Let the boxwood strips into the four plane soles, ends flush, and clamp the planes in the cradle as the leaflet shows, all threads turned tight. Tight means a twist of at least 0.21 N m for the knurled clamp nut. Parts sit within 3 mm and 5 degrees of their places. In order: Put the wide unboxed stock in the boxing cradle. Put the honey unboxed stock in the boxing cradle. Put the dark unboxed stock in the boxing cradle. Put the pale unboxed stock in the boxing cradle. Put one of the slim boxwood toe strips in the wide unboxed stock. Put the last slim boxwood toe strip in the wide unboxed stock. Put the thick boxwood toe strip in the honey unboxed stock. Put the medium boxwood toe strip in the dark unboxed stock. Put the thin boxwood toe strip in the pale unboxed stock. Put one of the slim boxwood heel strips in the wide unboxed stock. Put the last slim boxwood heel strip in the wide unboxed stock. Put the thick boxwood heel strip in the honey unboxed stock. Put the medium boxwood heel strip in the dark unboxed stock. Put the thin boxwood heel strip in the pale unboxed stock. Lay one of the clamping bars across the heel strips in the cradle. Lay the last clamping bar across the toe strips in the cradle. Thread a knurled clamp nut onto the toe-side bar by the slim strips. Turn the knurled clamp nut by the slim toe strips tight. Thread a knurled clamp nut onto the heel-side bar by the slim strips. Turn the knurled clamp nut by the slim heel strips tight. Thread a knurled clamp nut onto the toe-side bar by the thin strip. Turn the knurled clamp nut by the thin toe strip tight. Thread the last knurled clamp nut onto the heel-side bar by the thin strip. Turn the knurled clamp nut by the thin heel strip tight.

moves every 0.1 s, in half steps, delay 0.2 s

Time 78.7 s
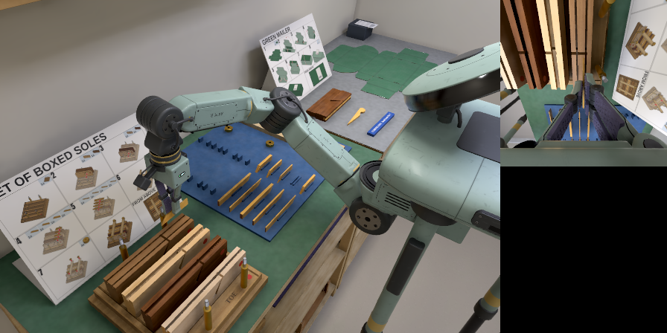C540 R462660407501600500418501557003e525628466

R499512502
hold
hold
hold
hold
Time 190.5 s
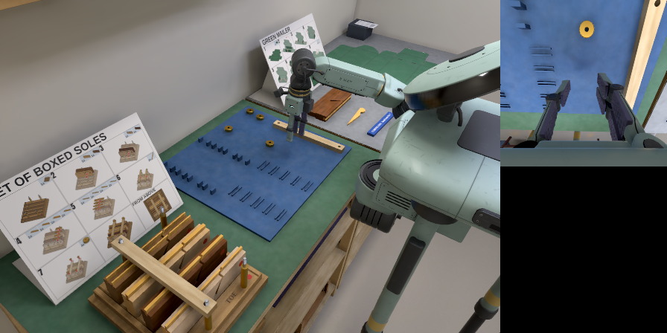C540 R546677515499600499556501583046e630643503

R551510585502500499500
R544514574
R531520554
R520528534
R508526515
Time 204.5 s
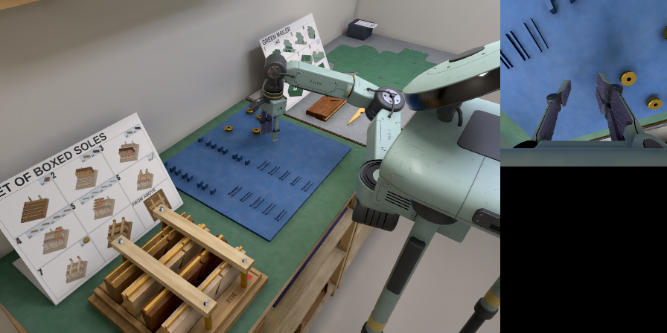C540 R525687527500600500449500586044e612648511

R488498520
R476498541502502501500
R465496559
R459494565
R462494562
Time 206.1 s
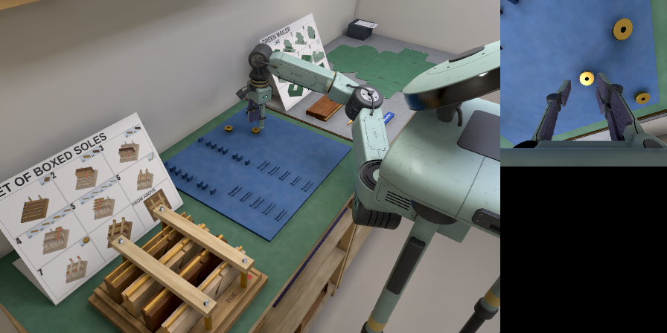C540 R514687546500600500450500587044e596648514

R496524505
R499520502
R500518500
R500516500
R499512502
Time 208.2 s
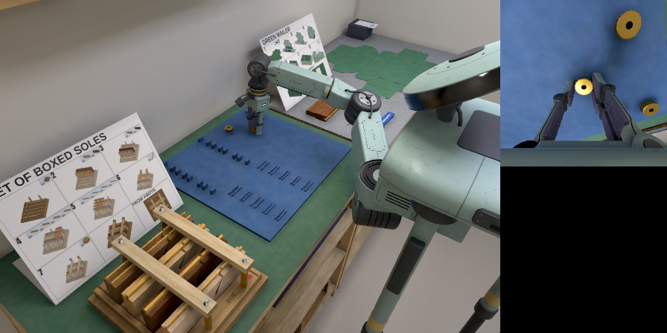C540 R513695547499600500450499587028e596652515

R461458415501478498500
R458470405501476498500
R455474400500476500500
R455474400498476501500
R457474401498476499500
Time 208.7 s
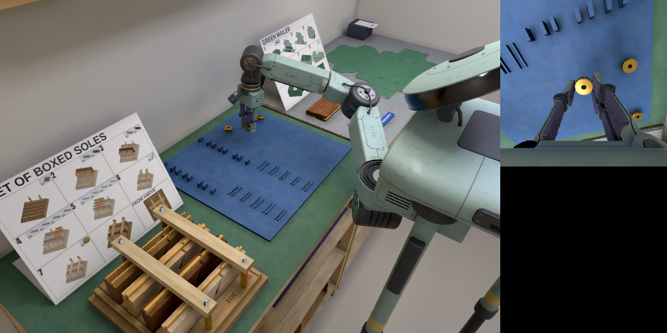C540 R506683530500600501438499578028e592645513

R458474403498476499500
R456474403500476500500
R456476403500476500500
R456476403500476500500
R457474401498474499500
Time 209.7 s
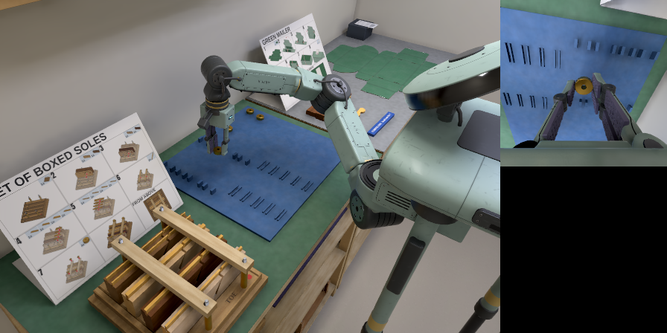C540 R483670478500600501410499544028e565636505

R456476403500476500500
R458476403499476502500
R456474403499476502500
R456474403499476502500
R457476401500476500500
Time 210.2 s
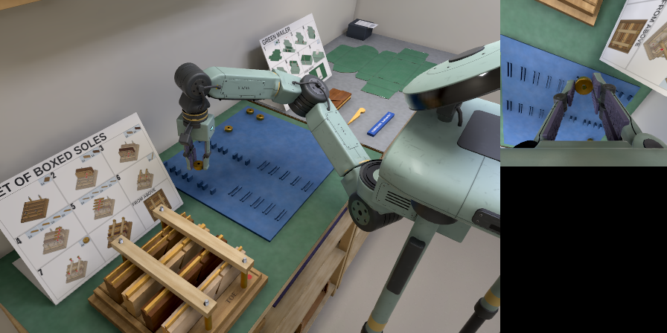C540 R471663452500600501403500523028e546631493

R457474401500474500500
R460476406499476502500
R463478415499480502500
R468482427499482502500
R476498446499486502500
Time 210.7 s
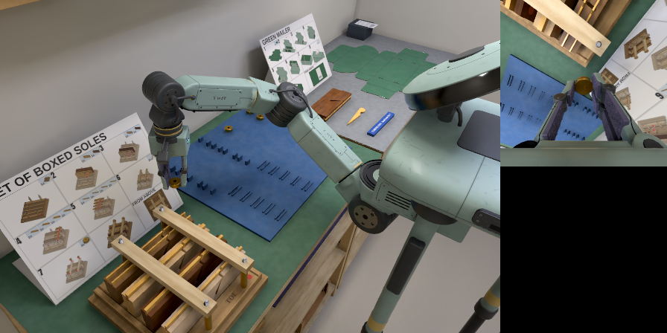C540 R460656426500600500400500501028e529628474

R483514464499490502500
R492520485
R497516495
R500510500
hold
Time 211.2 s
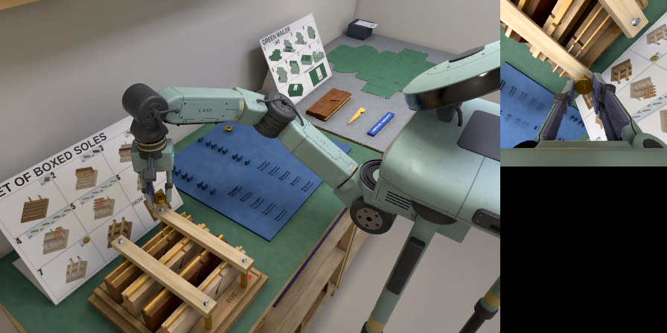C540 R454657413499600500401499489028e522629463

hold
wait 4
R501500498
R503504497501498498500
R503508497
R502510499
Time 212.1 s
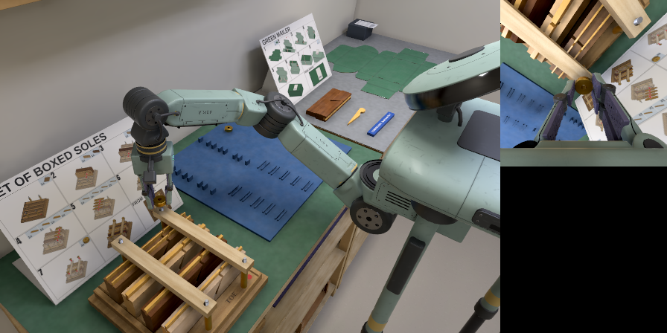C540 R454658413499600500401499490028e522630464

R500508500
R500508500498500499500
R500508500
R500510500
R500508500
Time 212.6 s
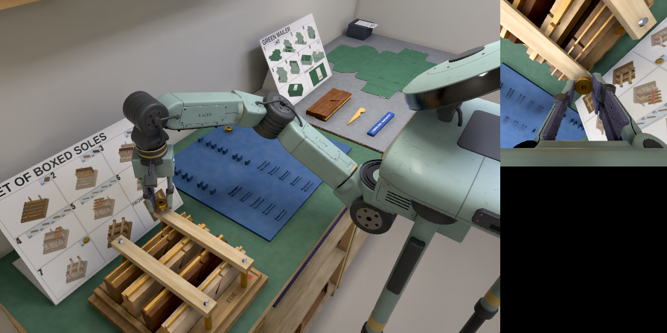C540 R454660413500600500401500489028e521631464

hold
hold
R501502498501520498500
R501502498501558498500
R501504498500586500500
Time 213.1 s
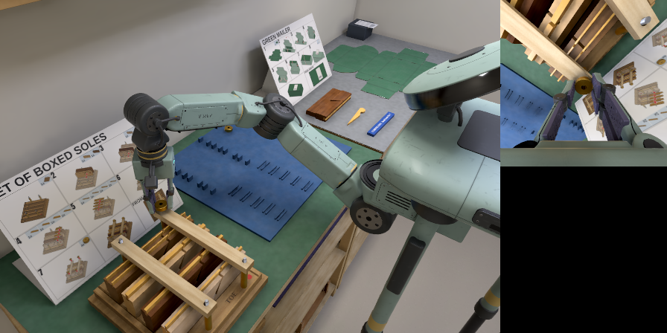C540 R454661413500600500400500490028e521631465

R500504500500596500500
R500502500500596500500
R500502500500596500500
R500502500500596500500
R500502500500596500500
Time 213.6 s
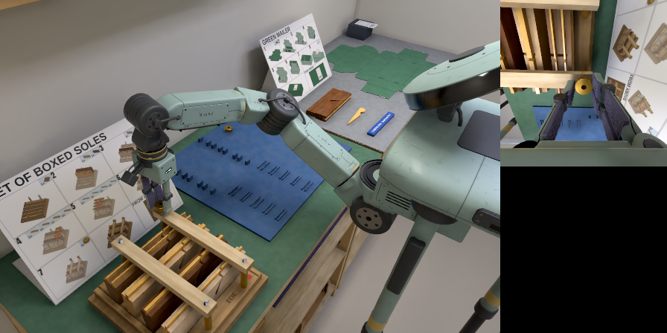C540 R454661413500600500422500563028e523628464

R498504499501598498500
R498502499501594498500
R498502499500596500500
R500504500502598501500
R500502500502594501500
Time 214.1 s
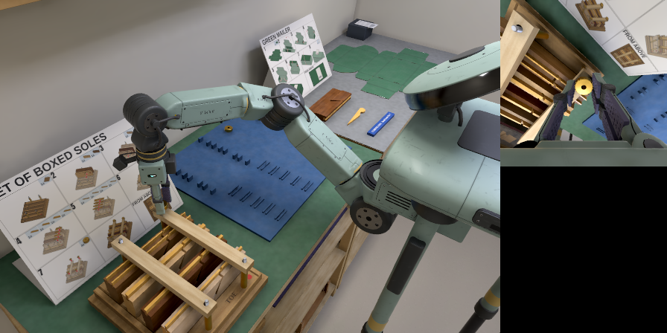C540 R454661413501600500498500600028e526623462

R500502500500596500500
R500502500500596500500
R499502502500596500500
R499502502500596500500
R499502502502594501500
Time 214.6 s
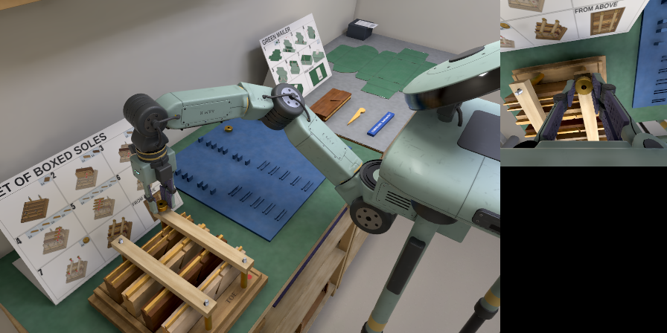C540 R454661412500600500576500565028e526623462

R499502502502596501500
R499502502500596500500
R499502502500596500500
R499502502500596500500
R499502502500576500500
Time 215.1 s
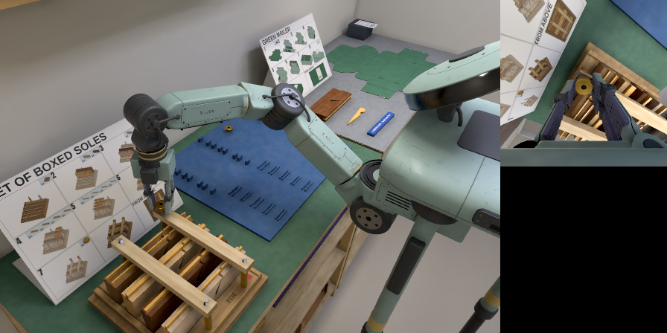C540 R454662413500600500599500484028e526623463

R499502502500536500500
hold
hold
R500500500500500500500
hold
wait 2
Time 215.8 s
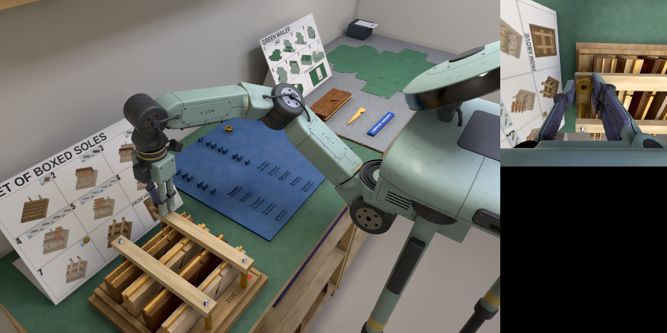C540 R454662413500600500583500444028e526623463

R500500500500500500510
R500500500500500500509
hold
hold
R500500500500496500500
R500502500500462500500e483528508
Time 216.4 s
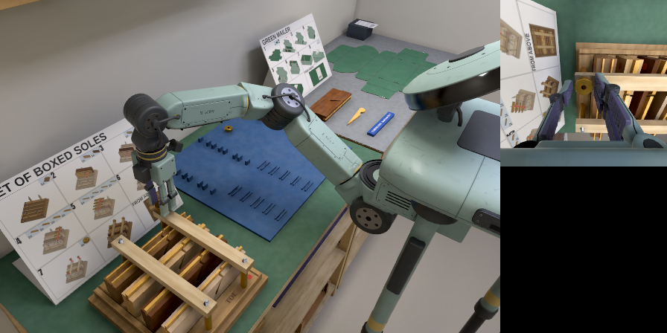C540 R454662413500600500583500444038e526623463

R500502500500418500500e474544511
R499504502500394500500
R500500500500388500500
R502498499500386500500
R501500498500384500500
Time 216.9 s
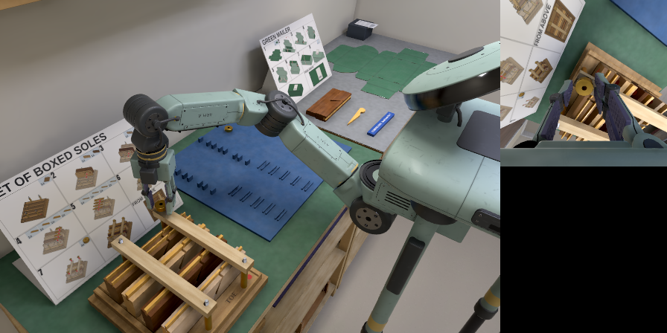C540 R454662413500600500600500499038e523629465

R500502500502386501500
R500500500500386500500
R500500500500386500500
R500500500500386500500
R501500498500388500500
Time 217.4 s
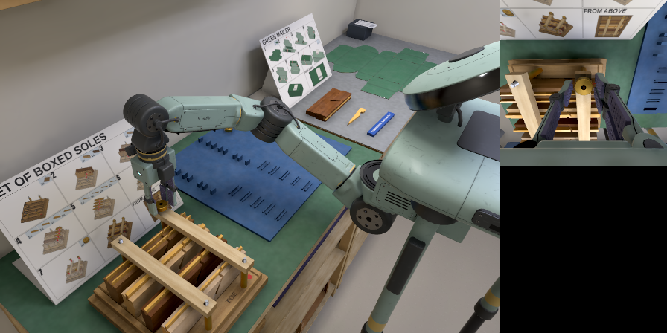C540 R454662413500600500550500587038e520634465

R500498500500386500500
R500500500500384500500
R500500500500384500500
R502500501500386500500e498502499
R500500500500388500500e502494501
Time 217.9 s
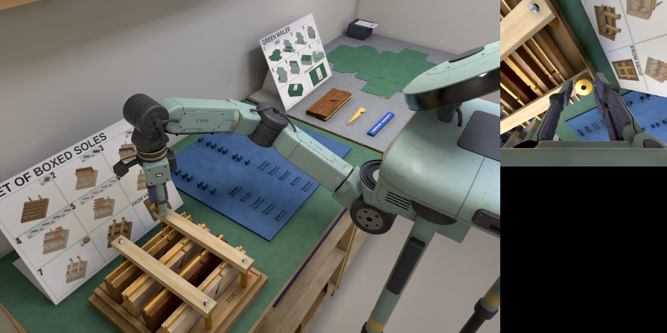C540 R454662413500600500451500587038e518638465

R500500500500388500500e504488499
R500500500500386500500
R501498502500388500500
R500498500500386500500e500498500
R500500500500386500500
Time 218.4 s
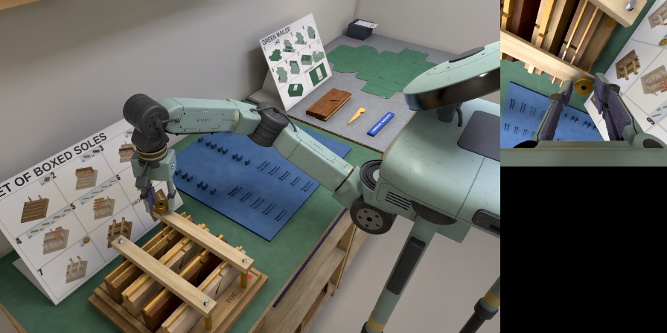C540 R454661413500600500400500501038e518638465

R500500500500386500500e500500500
R500500500500388500500e499500498
R498500499500386500500e504490499
R500498500500386500500
R499498502500384500500
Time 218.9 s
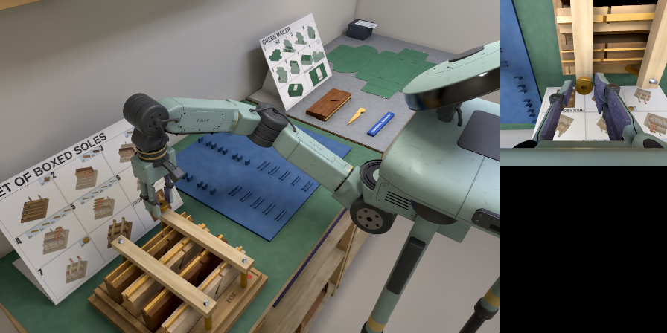C540 R454661413500600500448500415038e518638465

R499500502500386500500
R498500499500390500500
R501500498500424500500
R501500498500468500500
hold
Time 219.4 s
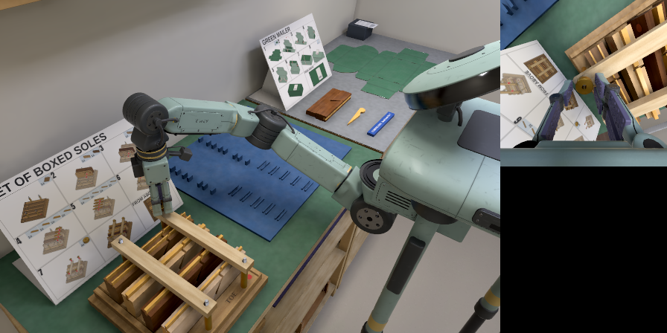C540 R454661413500600500544500410038e517640465

R500500500500500500487
R500500500
hold
hold
hold
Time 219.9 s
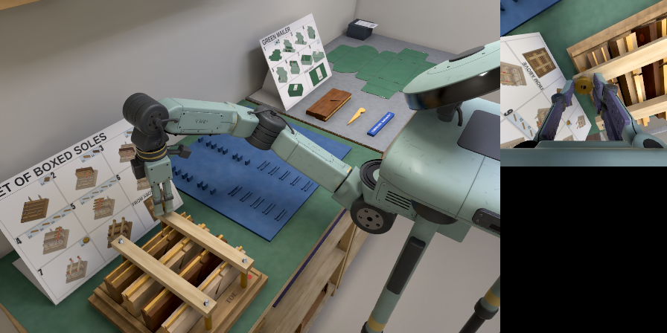C540 R454661413500600500550500414030e516640464

hold
R500500500500504500493
R500500500500538500504
R500500500500582500500
R500500500500608500500
R500500500500614500500
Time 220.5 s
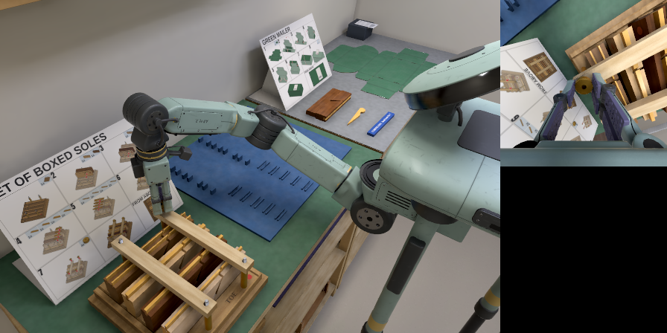C540 R454661413500600500534500406029e517640465

R500500500500612500500
R500500500500614500500
R500500500500616500500
R500500500500614500500
R500500500502616501500
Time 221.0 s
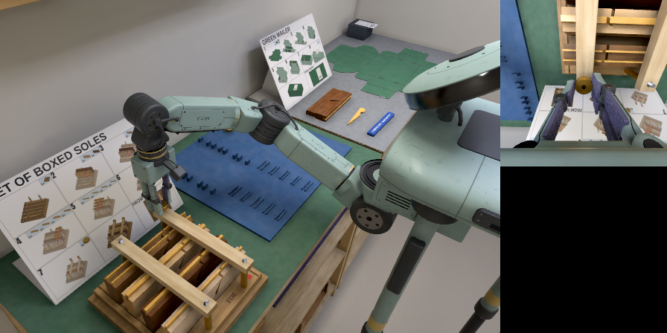C540 R454661413500600500437500422029e519636465

R500500500502612501500e514474495
R500500500500612500500
R500500500500616500500
R500500500500614500500
R500500500500612500500e502494499
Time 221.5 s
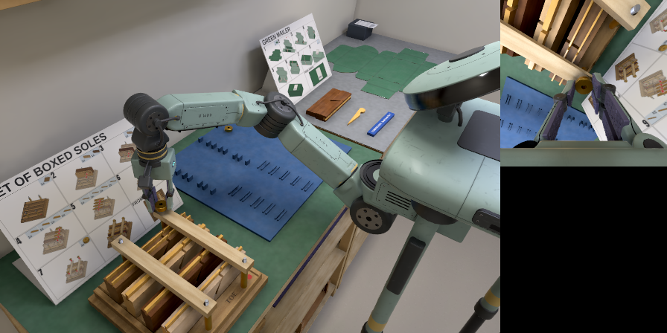C540 R454661413500600500401500516029e522630465

R500500500500614500500
R500500500500616500500e498504499
R500500500500614500500
R500500500500612500500e498502499
R500500500500612500500e496506501
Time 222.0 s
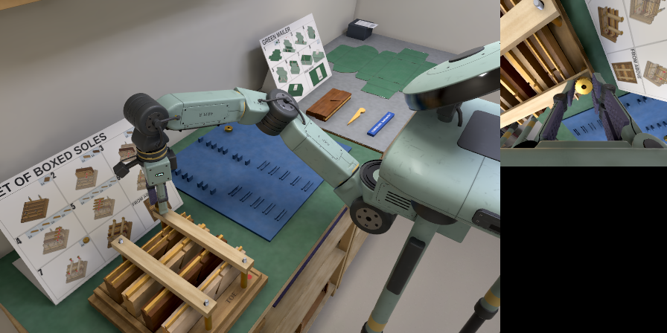C540 R454661412500600500465500594029e523628464

R500500500500616500500
R500500500500616500500e496502499
R500500500500614500500
R500500500500616500500e499498498
R500500500500616500500e498502499
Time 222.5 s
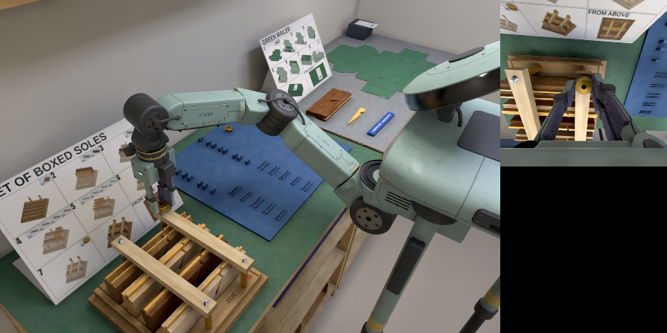C540 R454661413500600500562500579029e523628464

R500500500500614500500
R500500500500614500500e498502499
R500500500500614500500
R500500500500610500500
R500500500500576500500e505490497
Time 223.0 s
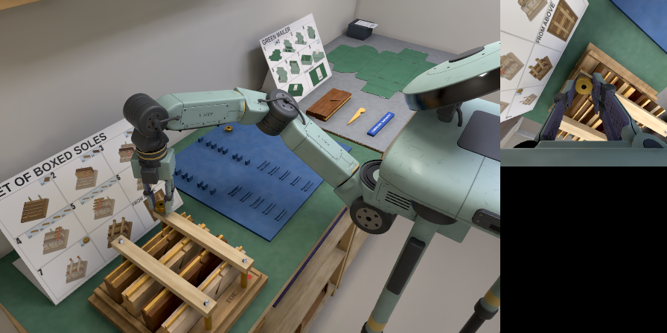C540 R454661413500600500599500486029e523628464

R500500500500532500500
R500500500500508500500
hold
R500500500500500500510
R500500500500500500508
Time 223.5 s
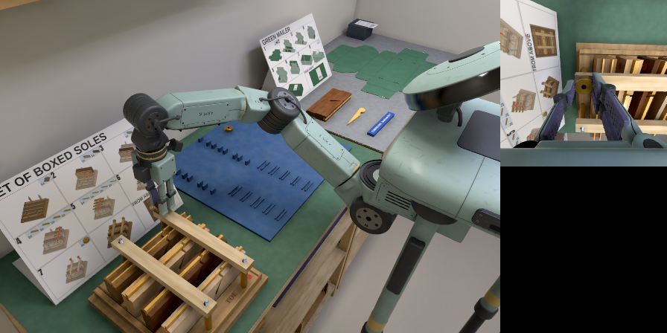C540 R454661413500600500583500444029e524626464

hold
hold
R500500500500496500500
R500500500500462500500
R500500500500418500500
